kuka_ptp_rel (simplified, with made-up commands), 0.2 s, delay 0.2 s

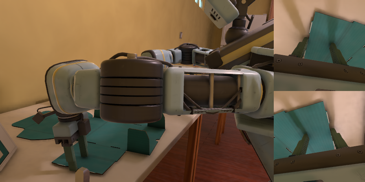R joints 132 44 -108 96 105 -79 52, 522 -233 797, -15 10 -98, -8 -99 -9, 60. L joints 129 50 -104 94 -77 83 -134, 524 283 797, -16 -10 -98, 9 -99 9, 60. Torso joints 305. Base. Camera 197 850 1135, 28 -94 -21, -95 -30 6

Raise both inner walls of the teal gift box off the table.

R: PTP_REL {A1 -0.93, A2 -2.70, A3 0.35, A4 -6.09, A5 4.64, A6 -5.28, A7 -3.68}
R: GRIP(59.5)
L: PTP_REL {A1 0.14, A2 -3.10, A3 -1.27, A4 -6.06, A5 4.72, A6 4.64, A7 -3.64}
L: GRIP(59.5)
